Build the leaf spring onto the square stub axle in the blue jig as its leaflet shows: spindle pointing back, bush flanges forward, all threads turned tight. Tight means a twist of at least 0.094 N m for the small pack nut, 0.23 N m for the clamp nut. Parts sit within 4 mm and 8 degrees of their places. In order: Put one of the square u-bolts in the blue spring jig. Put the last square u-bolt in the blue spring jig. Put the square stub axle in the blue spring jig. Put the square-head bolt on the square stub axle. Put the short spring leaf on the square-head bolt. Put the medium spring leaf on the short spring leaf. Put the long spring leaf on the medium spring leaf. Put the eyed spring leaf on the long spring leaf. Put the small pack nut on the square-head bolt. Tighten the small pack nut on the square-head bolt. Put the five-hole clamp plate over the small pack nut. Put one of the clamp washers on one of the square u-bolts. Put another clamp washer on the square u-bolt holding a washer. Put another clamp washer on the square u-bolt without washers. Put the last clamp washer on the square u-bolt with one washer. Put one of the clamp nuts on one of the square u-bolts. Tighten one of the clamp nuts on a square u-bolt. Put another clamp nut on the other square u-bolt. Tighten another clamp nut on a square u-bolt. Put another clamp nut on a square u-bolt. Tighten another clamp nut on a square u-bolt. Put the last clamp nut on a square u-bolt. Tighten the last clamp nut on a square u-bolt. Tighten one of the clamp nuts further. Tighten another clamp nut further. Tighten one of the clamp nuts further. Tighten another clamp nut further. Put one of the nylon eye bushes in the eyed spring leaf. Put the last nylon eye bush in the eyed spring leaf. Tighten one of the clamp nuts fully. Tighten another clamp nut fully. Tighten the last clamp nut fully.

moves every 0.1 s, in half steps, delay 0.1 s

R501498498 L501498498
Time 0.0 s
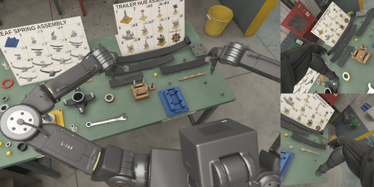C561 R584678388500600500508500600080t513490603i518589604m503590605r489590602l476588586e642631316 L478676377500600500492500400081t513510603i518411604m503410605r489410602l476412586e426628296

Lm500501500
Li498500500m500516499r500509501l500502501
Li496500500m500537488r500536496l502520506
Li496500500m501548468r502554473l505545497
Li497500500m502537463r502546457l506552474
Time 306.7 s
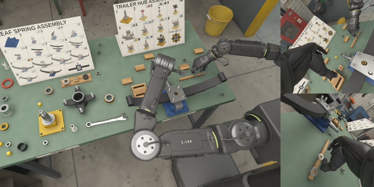C561 R590738417495600498405495470019t513517591i514561592m505537563r492534555l482533550e683683403 L532689383501600500486500401045t513500604i513421606m506463562r492466555l482467550e508657289

R503506499
hold
R501500498
hold
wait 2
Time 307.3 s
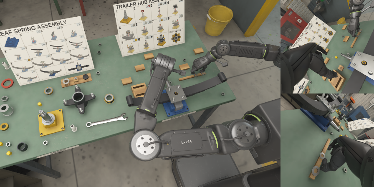C561 R590740417495600499405495470019t513517591i514561592m505537563r492534555l482533550e682684403 L532689383501600500486500401045t513500604i513421606m506463562r492466555l482467550e508657289

R503510497
R501520496
R501524496
R501522498
R501514498
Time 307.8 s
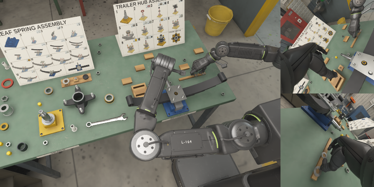C561 R589743417495600498405495470019t513517591i514561592m505537563r492534555l482533550e682686402 L532689383501600500486500401045t513500604i513421606m506463562r492466555l482467550e508657289

hold
hold
hold
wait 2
R503500499
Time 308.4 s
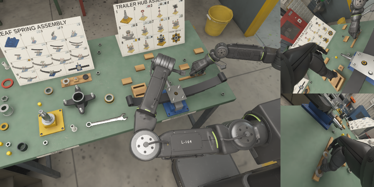C561 R589745417495600498405495470019t513517591i514561592m505537563r492534555l482533550e681687402 L532689383501600500486500401045t513500604i513421606m506463562r492466555l482467550e508657289

R503502499
hold
R503502499
R503502499t501503500i500497500
Rt501505500i500494500
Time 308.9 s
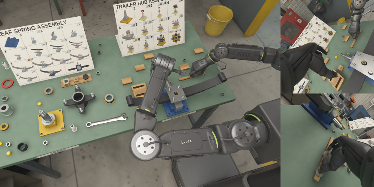C561 R589745417495600498405495470019t513517591i514561592m505537563r492534555l482533550e681687402 L532689383501600500486500401045t513500604i513421606m506463562r492466555l482467550e508657289

hold
Ri501494499
Ri501494499
R503500499499500502500t501502500
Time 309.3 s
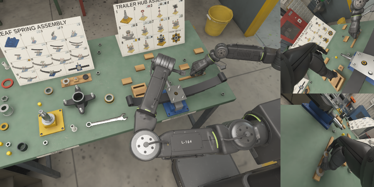C561 R589745417495600499405495470012t514521590i514555592m505537563r492534555l482533550e681688402 L532689383501600500486500401045t513500604i513421606m506463562r492466555l482467550e508657289

Rt500503500i500495500
Rt500500499i500499500m500500499
R503502499t500503499i501496498m500500498r500500499l500500499
Rt500504498i501495497m500500497r500500497l500500498
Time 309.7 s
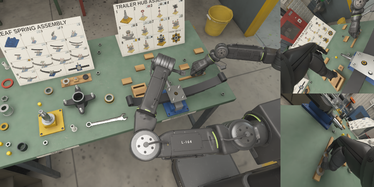C561 R589745417495600498405494470010t514522590i515552592m505537562r492534555l482533550e681688402 L532689383501600500486500401045t513500604i513421606m506463562r492466555l482467550e508657289

hold
Rm500500497l500500498
Rm500500497r500500498l501500498
Rr500500498
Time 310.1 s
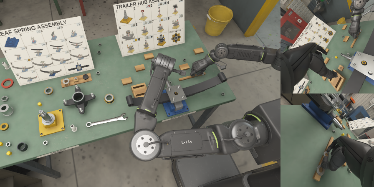C561 R589745417495600498405494470009t514523590i515553592m505537560r492534553l482533548e681688402 L532689383501600500486500401045t513500604i513421606m506463562r492466555l482467550e508657289

Rm500500497r500500498l500500498
R503500499
Rm500500497r500500498l500500498
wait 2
R503496499m500501498r500501498l500501499
R503490499
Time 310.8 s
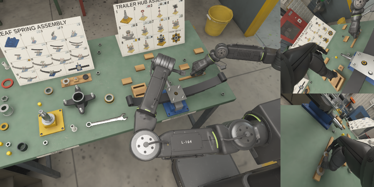C561 R589745417495600498405494470009t514523590i515553592m505537554r492534549l482533544e681688402 L532689383501600500486500401045t513500604i513421606m506463562r492466555l482467550e508657289

R503484499
R503478499
R503480499
R501482498r499501499l500501499
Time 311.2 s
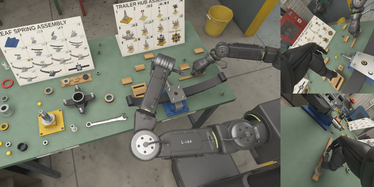C561 R589743417495600498405494470009t514523591i515553592m505538553r492535548l482534543e682687402 L532689383501600500486500401045t513500604i513421606m506463562r492466555l482467550e508657289

R501488498
hold
R503496499
hold
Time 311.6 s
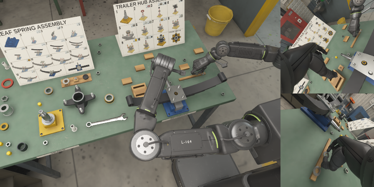C561 R589741417495600498405494471009t514523591i515553592m505538553r491535547l482535543e682686403 L532689383501600500486500401045t513500604i513421606m506463562r492466555l482467550e508657289

hold
R501474496
R497450491
R488422473
R475410452e491448514
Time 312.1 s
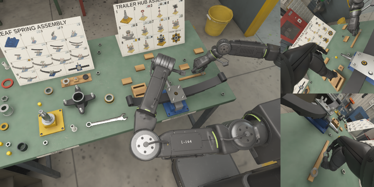C561 R589736416495600498405494470009t514523591i515553592m505538553r491535547l482535543e683684403 L532689383501600500486500401045t513500604i513421606m506463562r492466555l482467550e508657289

R460418427e477450512
R448436406501500498500
R440456391
R436468385
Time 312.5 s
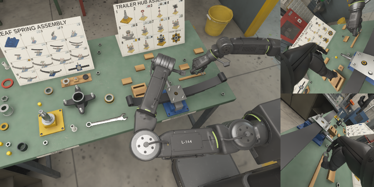C561 R581722403495600499405495471009t514523591i515553592m505538553r491535547l482535543e679676405 L532689383501600500486500401045t513500604i513421606m506463562r492466555l482467550e508657289

R436474383
R436476383502500501500
R440478391
R445482401
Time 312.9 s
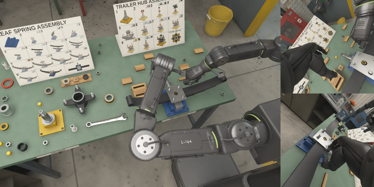C561 R569718383496600500404496471009t514523591i515553592m505538553r491535547l482535543e667672404 L532689383501600500486500401045t513500604i513421606m506463562r492466555l482467550e508657289

R458490422
R470498442e457494484
R485504468
R495504484
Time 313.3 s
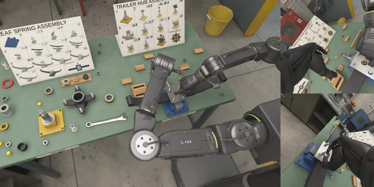C561 R561717370496600500404496471009t514523591i515553592m505538553r491535547l482535543e656671401 L532689383501600500486500401045t513500604i513421606m506463562r492466555l482467550e508657289

R500502494
hold
hold
R503500499
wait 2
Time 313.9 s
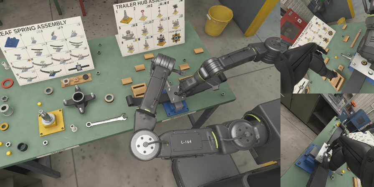C561 R560717369496600500405496471009t514523591i515553592m505538553r491535547l482535543e655670400 L532689383501600500486500401045t513500604i513421606m506463562r492466555l482467550e508657289

R503498499
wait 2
R504502499503500503500
R504506499505500504500
R504510499t499502499i501493497r500501500
R504512499
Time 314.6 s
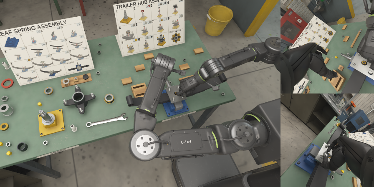C561 R560718369495600501405495471009t514523591i515553592m505538553r491535547l482535543e655671400 L532689383501600500486500401045t513500604i513421606m506463562r492466555l482467550e508657289

R504514499
R503516499
R503518499
R503518499
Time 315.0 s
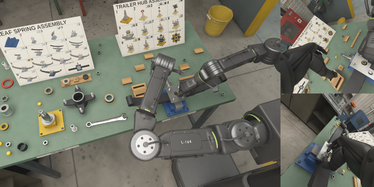C561 R561720369494600502405495471009t514523591i515552592m505538553r491536547l482535543e655672400 L532689383501600500486500401045t513500604i513421606m506463562r492466555l482467550e508657289

R503514499
R503512499
R503508499
Ri501496497
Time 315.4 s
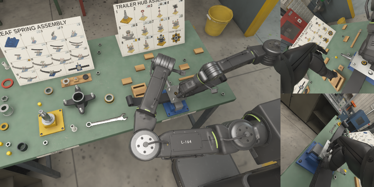C561 R561724369494600502405495471009t514523591i515552592m505538553r491536547l482535543e655674400 L532689383501600500486500401045t513500604i513421606m506463562r492466555l482467550e508657289

R503502499t500501499i500498499
Rt500499500i500501500
Rt500498500i500501500
Rt500497500i500502500
